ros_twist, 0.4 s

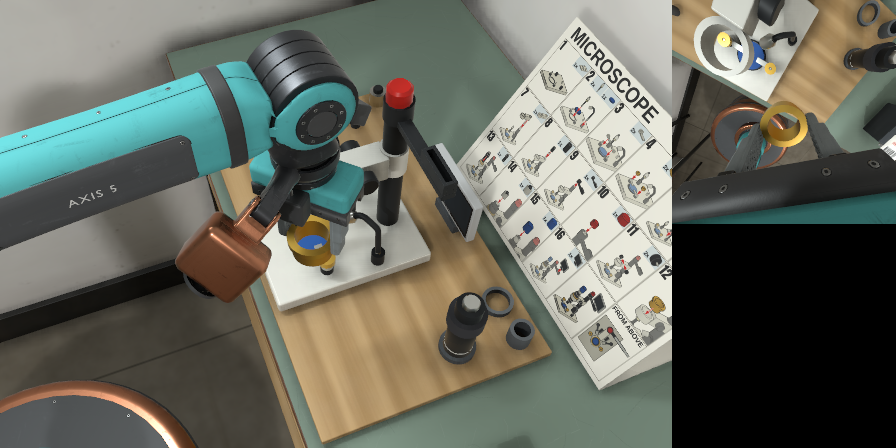R 517 150 226, 1 0 -100, 84 -54 1, 56. Camera 488 -284 864, 8 57 -82, 99 -14 -1

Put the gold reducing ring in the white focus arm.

twist: {linear: {x: 0.019, y: 0.202, z: -0.012}, angular: {x: 0.00, y: 0.01, z: -0.22}}
gripper: {position: 0.047}
